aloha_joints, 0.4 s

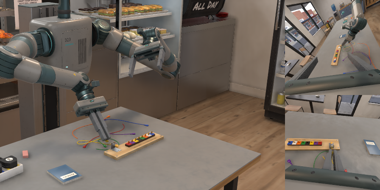R joints 100 55 -123 138 27 -83 -69, 588 -322 48, 71 -20 -67, -26 -96 0, 8. L joints 55 34 -39 135 -116 70 -3, 542 -2 244, 42 -80 -42, -89 -27 -37, 128. Torso joints 610. Camera 1578 -1515 727, -54 78 -31, 82 58 3
[0.967, 0.590, -0.675, 2.361, -2.027, 1.216, -0.061, 1.00, 1.739, 0.968, -2.154, 2.406, 0.464, -1.440, -1.198, 0.06, 0.610]

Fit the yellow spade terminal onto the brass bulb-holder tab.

[0.972, 0.589, -0.674, 2.359, -2.024, 1.218, -0.059, 1.00, 1.758, 1.062, -2.167, 2.379, 0.422, -1.234, -1.374, 0.00, 0.608]
